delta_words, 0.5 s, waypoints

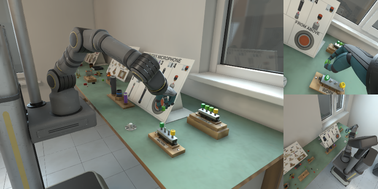R 77 260 604, -12 93 33, 91 -3 41, 5, tips 13 27 104, 13 52 105, 5 37 57. Base. Camera 379, 0 33 94, 100 1 0

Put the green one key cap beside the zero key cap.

R right 4 down 36 near 49 ccw 4 close 5t501503500i501496499m500500500 B500500500
